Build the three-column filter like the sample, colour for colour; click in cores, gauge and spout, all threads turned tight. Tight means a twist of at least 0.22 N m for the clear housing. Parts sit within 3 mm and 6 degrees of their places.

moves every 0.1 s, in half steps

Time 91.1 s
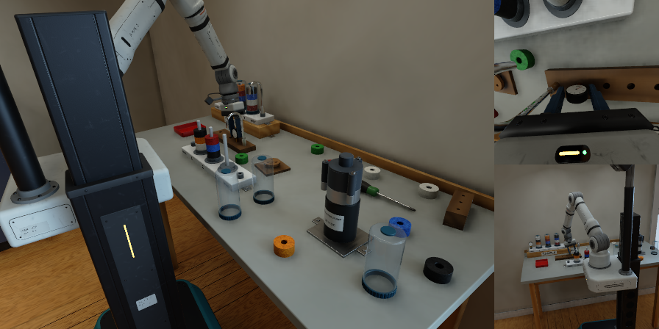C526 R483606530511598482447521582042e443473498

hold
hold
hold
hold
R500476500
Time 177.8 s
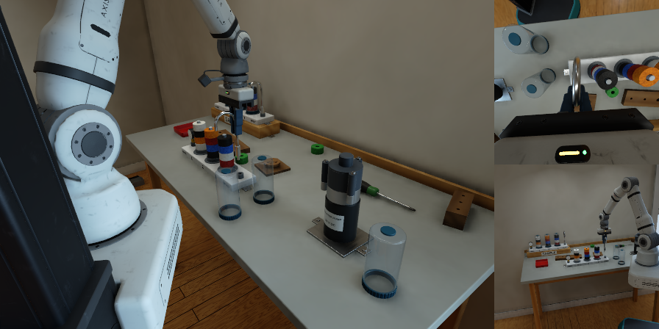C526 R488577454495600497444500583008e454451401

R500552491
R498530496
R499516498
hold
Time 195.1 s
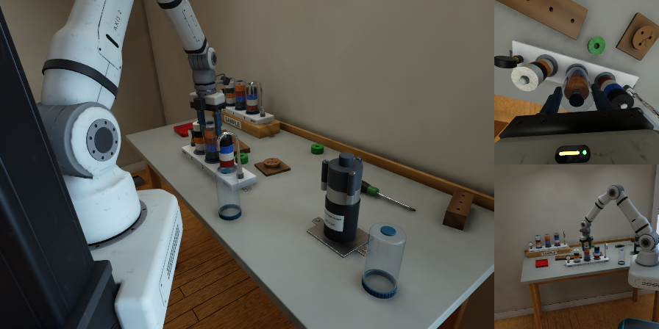C526 R464585488500600500579500438057e446462423

R498500501498590501500
R500500500498608501500
R500500500498612501500
R500500500497612499500
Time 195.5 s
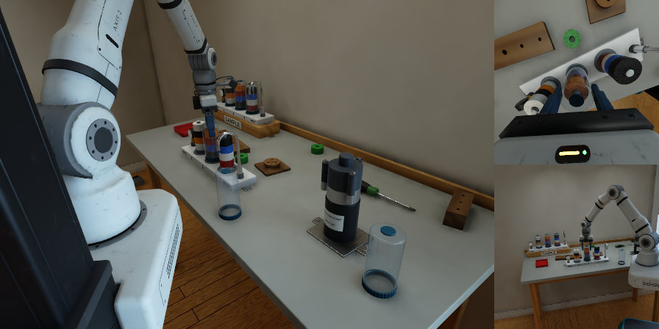C526 R464585488500600501513501401057e446462423

R500500500497610499500
R500500500497610499500
R499500498498610501500
R499500498498610501500
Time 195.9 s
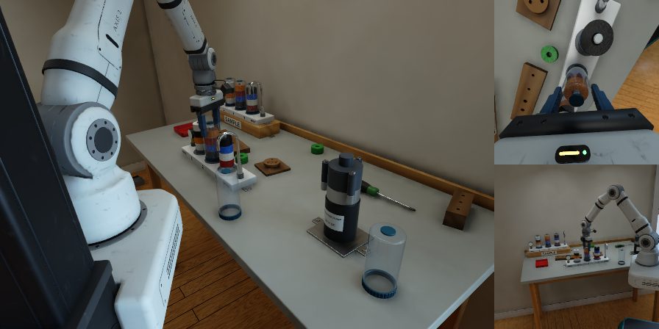C526 R464585488500600501438501422057e446462423

R499500498498610501500
R499500498498610501500
R499500498498610501500
R497500499498610501500
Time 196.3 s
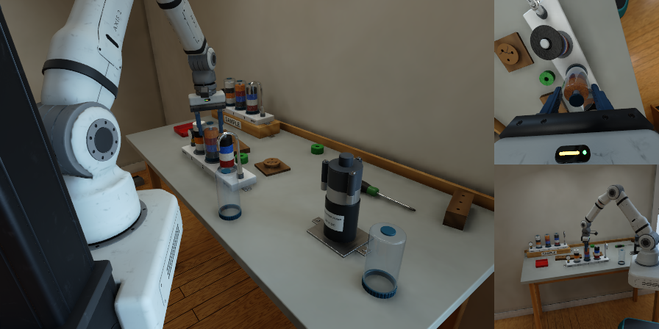C526 R464585488501600501400501491057e446462423

R497500499498610501500
R497500499498610501500
R497500499499610503500
R497500499499612503500
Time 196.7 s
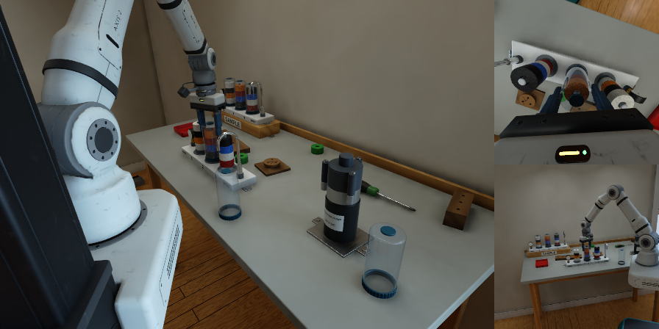C526 R464586488501600500425500566057e446462423

R497500499499612503500
R497500499498610501500
R497500499500610500500
R497500499500610500500
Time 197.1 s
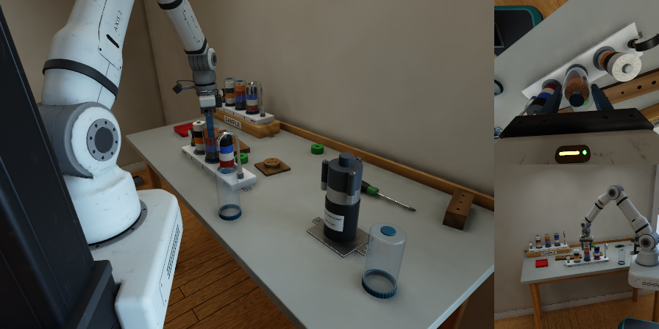C526 R464586488500600500496500600057e446462424

R497500499500610500500
R497500499500610500500
R498500501500610500500
R498500501498610501500
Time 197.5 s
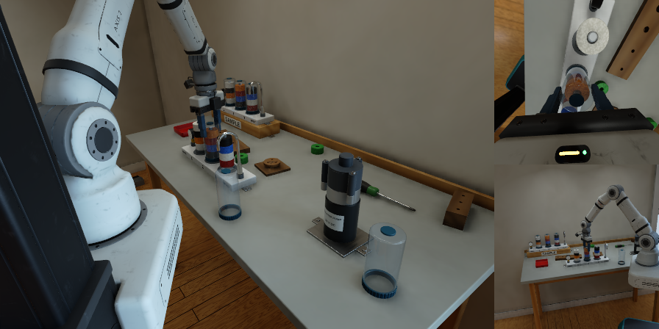C526 R464586488500600501569500572057e446462424

R498500501498610501500
R498500501498610501500
R498500501498604501500
R498500501498566501500
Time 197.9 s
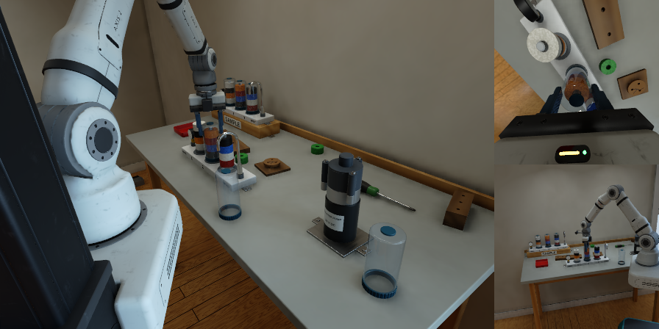C526 R464586488500600501600500505057e446462424

R498500501498526501500
hold
hold
R498500501498496501510
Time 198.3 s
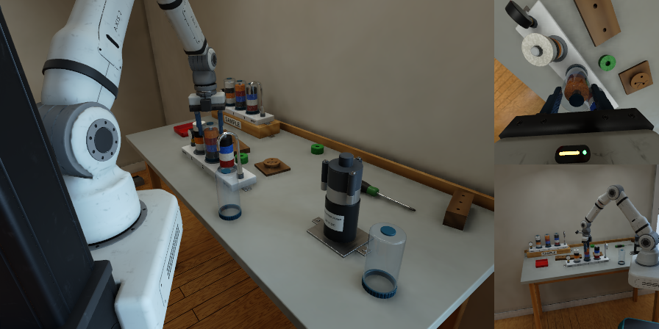C526 R464586488500600500600500500057e446462424

R498500501498486501500
R498500501500450500500
R500498500500412500500
R500498500501392502500
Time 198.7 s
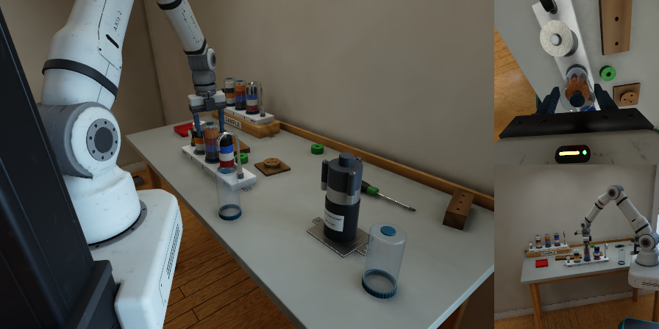C526 R464586488500600500590500543067e446462424

R500500500501390502500
R500500500500390500500
R501500497500390500500
R500498500500390500500
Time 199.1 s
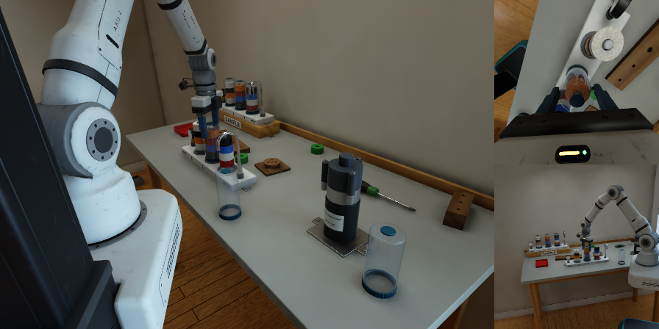C526 R464586488500600500531500595067e446462424

R500500500500390500500
R500500500500390500500
R500500500501390502500
R500498500501390502500
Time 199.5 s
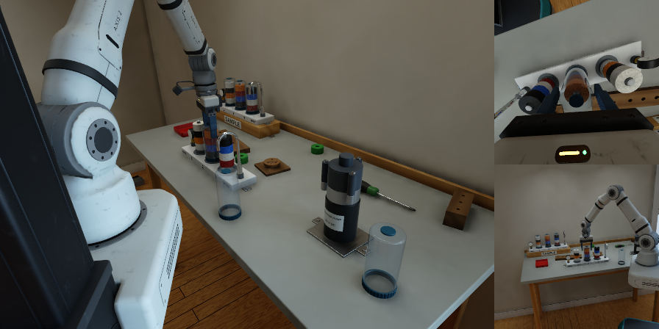C526 R464586488500600500452500588067e446462424

R500500500500390500500
R500500500500390500500
R500500500500392500500
R502500499500392500500
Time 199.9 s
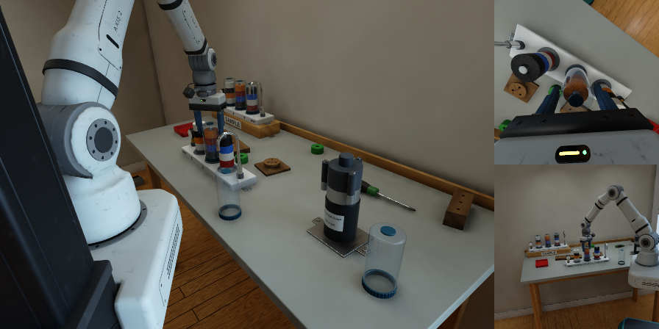C526 R464586488500600500404500527067e446463424

R499500498500390500500
R499498498501390502500
R500498500501390502500
R502500499500390500500
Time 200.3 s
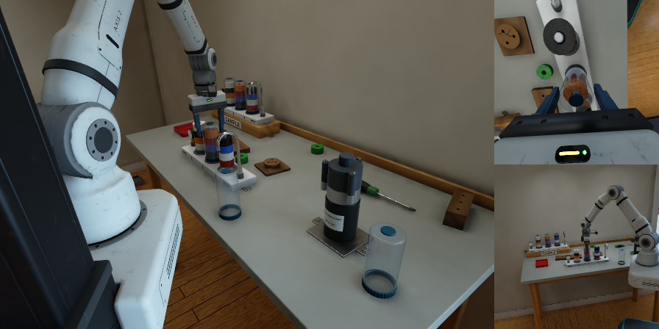C526 R464586488500600500414500449067e446462424

R500500500502390499500
R500500500502390499500
R500498500500390500500
R500500500500390500500
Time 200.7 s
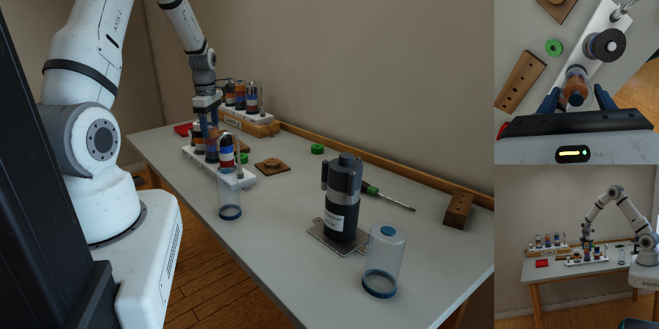C526 R464586488500600500477500403067e446462424

R500500500501390502500
R499500498501390502500
R500500500500390500500
R500500500500390500500
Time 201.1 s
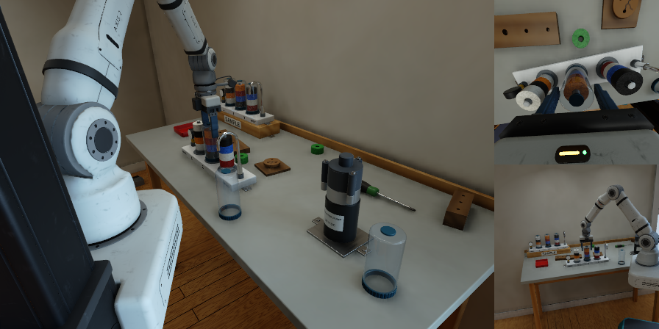C526 R464586488500600500555500416067e446462424

R500500500500398500500
R502498499501430502500
R500498500500466500484
R500500500502488499500
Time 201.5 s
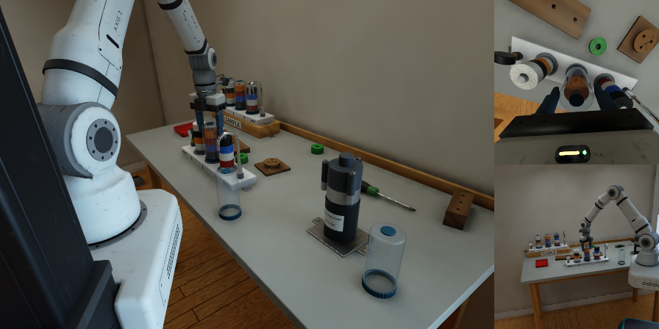C526 R464586488500600500585500447067e446462424

hold
R500500500500508500500
R500498500500522500500
R500498500500558500500
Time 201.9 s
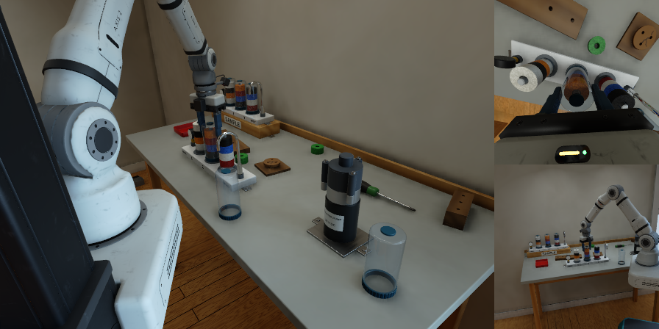C526 R464586488500600500579500438058e446462424

R500498500500592500500
R500498500500608500500
R500498500498612501500
R500500500498612501500
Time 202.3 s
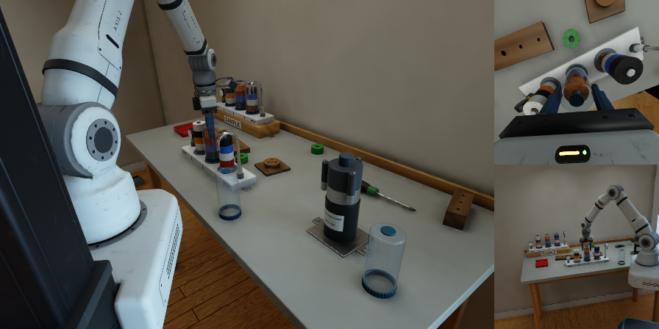C526 R464586488500600501512501401057e446462424

R499500498498612501500
R499500498498612501500
R499500498498612501500
R499500498498612501500
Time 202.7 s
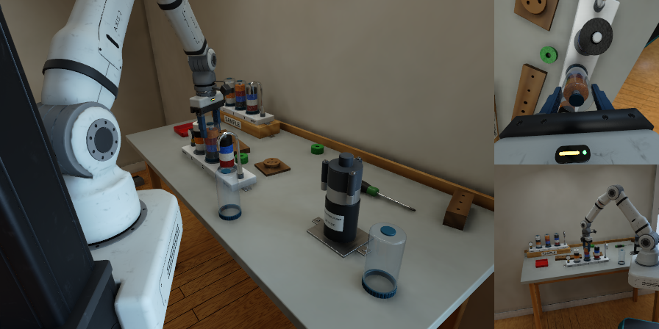C526 R464586488500600501436501424057e446462424

R499500498498614501500
R499500498498614501500
R499500498498612501500
R498500496498612501500
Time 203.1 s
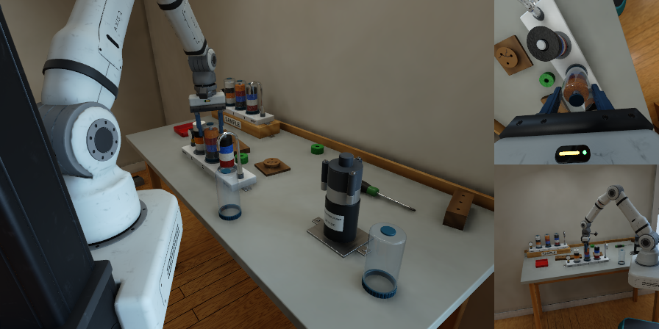C526 R464586488500600501400501496057e446462424

R498500496498612501500
R498500496498612501500
R498500496498612501500
R498500496498612501500
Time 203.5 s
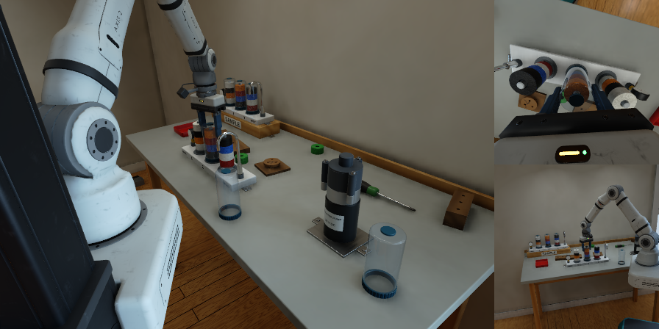C526 R465586488501600501429500570057e446463424

R497500497498612501500
R497498497499612503500
R497498497499612503500
R497498497498614501500
